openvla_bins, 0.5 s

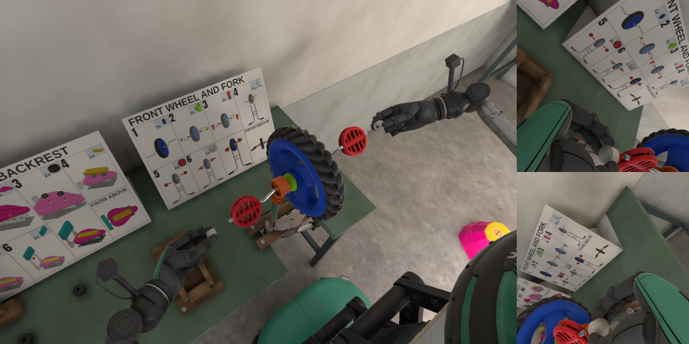R 310 -121 706, -83 44 -33, -43 -13 89, 13, tips 15 33 124, 23 59 125, 6 61 125, -10 43 56, -22 42 51. L -103 137 593, 82 -45 36, 46 13 -88, 13, tips 16 -32 124, 24 -60 125, 6 -59 125, -10 -43 56, -22 -42 51. Base. Camera 804, 5 -54 -84

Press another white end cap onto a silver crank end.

120 132 126 128 128 128 0 128 128 128 128 128 128 128 128 128 128 128 128 128 128 128 134 122 133 127 131 127 1 128 128 128 128 128 128 128 128 128 128 128 128 128 128 128 128 128 128
